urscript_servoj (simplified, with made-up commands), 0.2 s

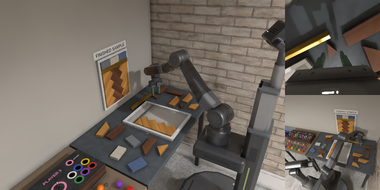R joints 19 59 53 0 68 5, 659 -280 48, -1 0 -100, -42 -91 0, 48. Torso joints 407. Base. Camera -152 1126 946, 49 -72 -49, -84 -54 -5
servoj([0.3381, 1.0260, 0.9248, -0.0006, 1.1948, 0.0951])
rq_move(143)
set_torso([0.407])
set_base([0.000, 0.000, 0.0000])

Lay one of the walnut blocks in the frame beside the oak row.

servoj([0.3393, 1.0372, 0.9286, -0.0005, 1.1800, 0.0940])
set_base([0.000, 0.000, -0.0001])
